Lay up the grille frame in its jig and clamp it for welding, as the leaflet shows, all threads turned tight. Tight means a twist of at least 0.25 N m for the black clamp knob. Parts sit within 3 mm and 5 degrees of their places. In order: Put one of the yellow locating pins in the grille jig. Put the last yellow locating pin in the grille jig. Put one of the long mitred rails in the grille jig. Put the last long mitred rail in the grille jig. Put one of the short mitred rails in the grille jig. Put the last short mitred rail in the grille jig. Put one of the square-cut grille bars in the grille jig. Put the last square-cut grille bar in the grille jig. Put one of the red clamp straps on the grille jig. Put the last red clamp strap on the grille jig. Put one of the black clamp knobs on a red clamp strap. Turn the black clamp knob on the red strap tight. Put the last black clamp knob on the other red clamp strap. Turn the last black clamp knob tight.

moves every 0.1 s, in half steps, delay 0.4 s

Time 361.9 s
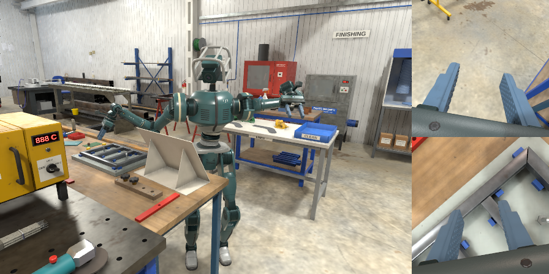C516 R332619623451585479460500592042e409614672 L605561533499553415400500501049e643555640

R476500421500568500500e433430410
R479502419498566500504e445430397
R480506421498564498500e456424391
R484512426498560498500e470424392
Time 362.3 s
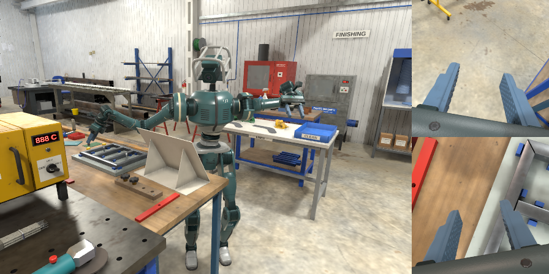C516 R326619606447585504508500600046e394606658 L605561533499553415400500501049e643555640

R488518444498544500500e483438416
R492520465498528502500
R496516483498514500500
hold
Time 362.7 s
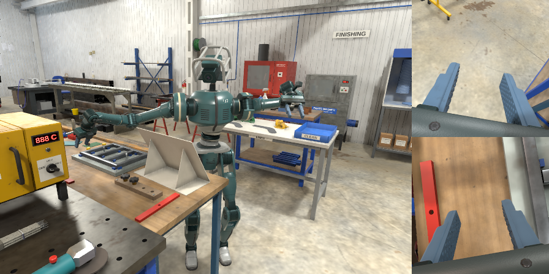C516 R322620589456585529555499584050e381590636 L605561533499553415400500501049e643555640

hold
R500500500
B499499501
B493495510
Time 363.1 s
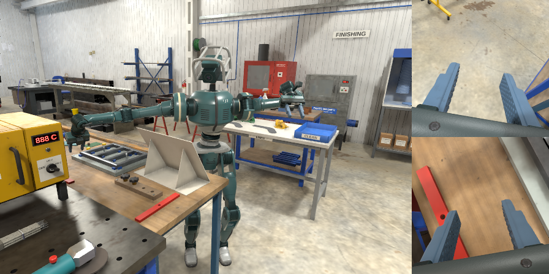C516 R320623580464585539574500568050e379580622 L605561533499553416400500501049e643555640

B482487526
B471478543
B463472554
B460469558
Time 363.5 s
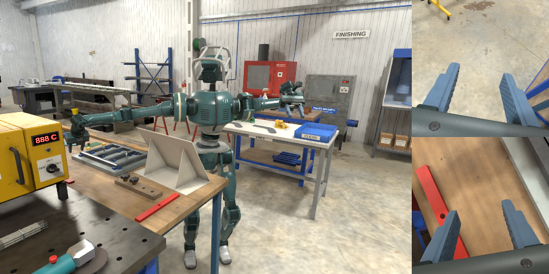C516 R320623580464585539573500568050e379580622 L605561533499553416400500501049e643555640

B462471555
B468476546
B479484531
B492493514
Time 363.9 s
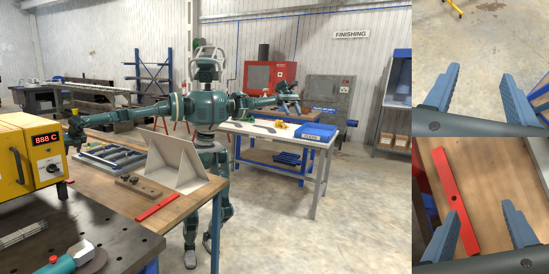C516 R319623568460585534565500576050e373580617 L608561554509554416401500490049e634555665

hold
hold
hold
hold
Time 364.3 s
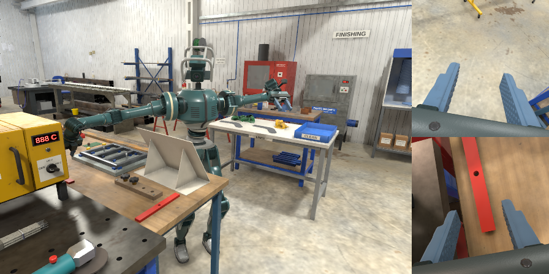C516 R319624554456585528554500584050e366580610 L606561580520553418403500476049e617555693

hold
hold
hold
hold
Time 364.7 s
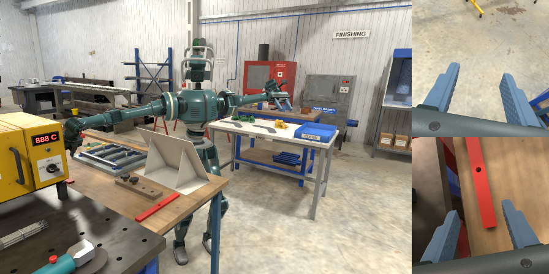C516 R319623553455585528554500584050e366580609 L607561580521553418403500476049e617555694

R500528498
R503556494
R503562494
R503552494500498500500
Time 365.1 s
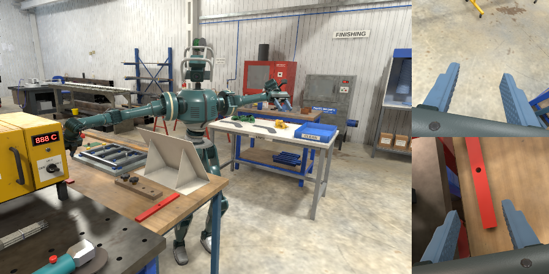C516 R319623553455585528554500584050e366580609 L607561580521553418403500476049e617555694

R502532496
hold
hold
hold
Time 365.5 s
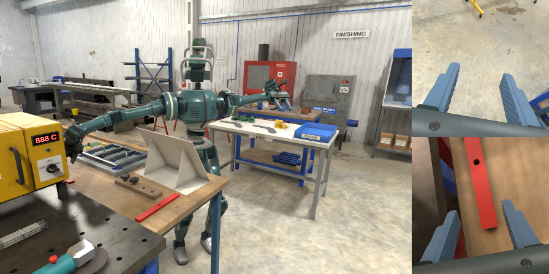C516 R320634552455585528554500584050e366581608 L607561580521554418403500476049e617555694

R478506514
R455516529
R433526545
R420534554500502500500
R420550554
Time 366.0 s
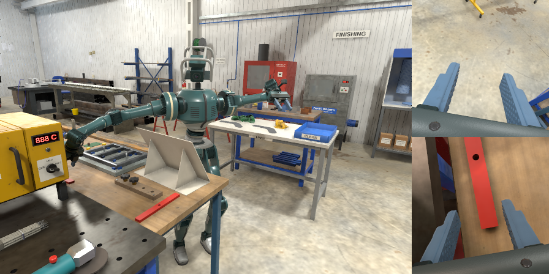C516 R320637552455585528553500585050e367581608 L607561580521553418403500476049e617555694

R433560545500500500500
R459554526
R485544506
R498534498
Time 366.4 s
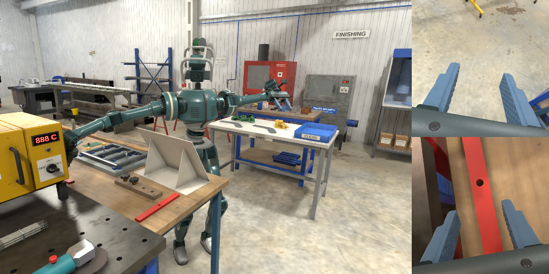C516 R306642561455585528554500584050e366583610 L607561580521553418403500476049e617555694

R500526498
hold
R500504500
hold
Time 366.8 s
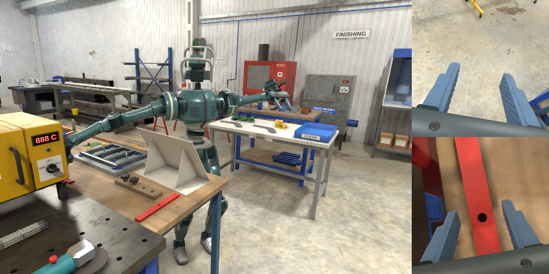C516 R297653567456585529554500584050e368587607 L607561580521553418403500476049e617555694

hold
R500500500500500500460
R500500500500500500460
R500500500500500500460
R500500500500500500465
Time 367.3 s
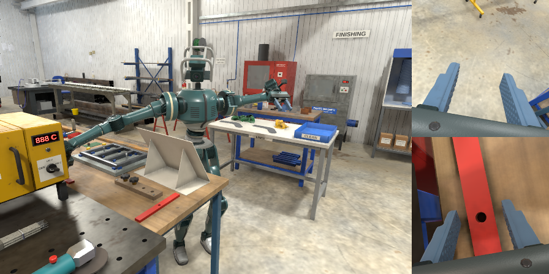C516 R297656567455585528553500585050e369589605 L607561580521553418403500476049e617555694

hold
hold
hold
hold
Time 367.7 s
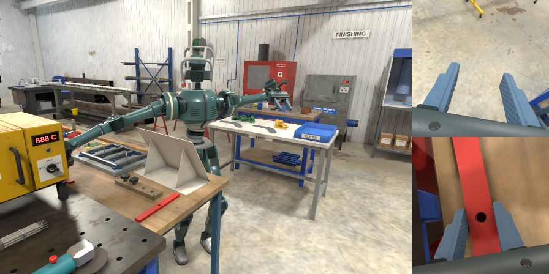C516 R297656567455585528553500585030e369589605 L607561580521553418403500476049e617555694

R500476500
R500452500
R498424498
R502408498
R502402496
R500398498e494494515
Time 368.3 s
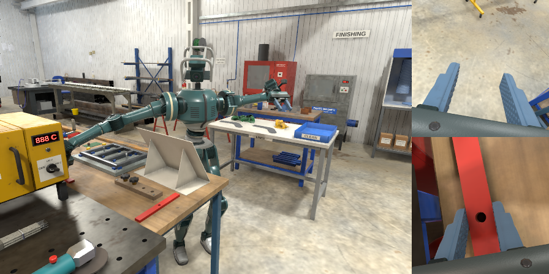C516 R297654567456585529554500584030e369588606 L607561580521554418403501476049e617555694

R500406500
R500428502
R500452500
hold
